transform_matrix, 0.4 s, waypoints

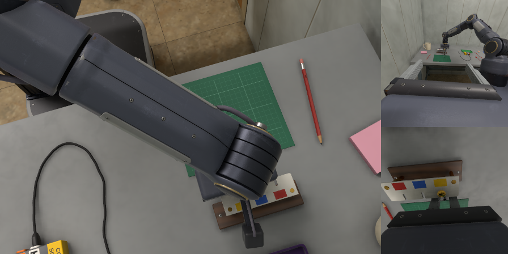R 369 -636 15, -1 10 -99, -100 -9 0, 20. L 369 48 254, 2 -100 -7, -100 -2 0, 110. Camera 312 -756 652, 1 34 -94, 98 -19 -6
right matrix: 0.085 -0.996 -0.007 0.369 -0.991 -0.085 0.100 -0.636 -0.101 -0.002 -0.995 0.015; gripper: 0.020
left matrix: -0.003 -1.000 0.019 0.369 -0.072 -0.018 -0.997 0.048 0.997 -0.004 -0.071 0.254; gripper: 0.110

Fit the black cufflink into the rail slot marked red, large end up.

right matrix: 0.085 -0.996 -0.008 0.369 -0.991 -0.085 0.102 -0.636 -0.102 -0.001 -0.995 0.014; gripper: 0.014
left matrix: -0.004 -1.000 0.019 0.369 -0.070 -0.018 -0.997 0.048 0.998 -0.005 -0.070 0.254
